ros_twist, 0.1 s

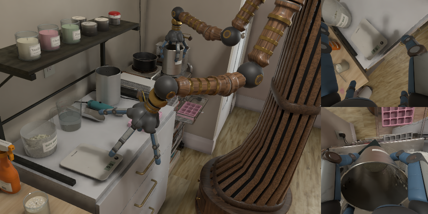R 591 -391 299, 1 2 -100, 92 40 1, 125, tips 0 -71 178, 71 1 178, 0 74 179, -73 1 179. L 662 616 301, 46 -4 -89, -26 -96 -10, 195, tips 0 110 179, 146 0 157, 0 -109 179, -146 0 158. Camera 453 1532 992, 9 -86 -50, -99 -14 8

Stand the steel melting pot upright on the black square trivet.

right_twist: {linear: {x: 0.019, y: -0.007, z: -0.159}, angular: {x: -0.05, y: 0.00, z: -0.23}}
right_gripper: {position: 0.110}
right_thumb: {thumb_x: 0.000, thumb_y: 0.000, thumb_z: 0.000}
right_index: {index_x: 0.000, index_y: 0.000, index_z: 0.000}
right_middle: {middle_x: 0.000, middle_y: 0.000, middle_z: 0.000}
right_ring: {ring_x: 0.000, ring_y: 0.000, ring_z: 0.000}
left_twist: {linear: {x: -0.001, y: -0.003, z: 0.003}, angular: {x: 0.00, y: 0.00, z: 0.00}}
left_gripper: {position: 0.195}
left_thumb: {thumb_x: 0.000, thumb_y: 0.000, thumb_z: 0.000}
left_index: {index_x: 0.000, index_y: 0.000, index_z: 0.000}
left_middle: {middle_x: 0.000, middle_y: 0.000, middle_z: 0.000}
left_ring: {ring_x: 0.000, ring_y: 0.000, ring_z: 0.000}
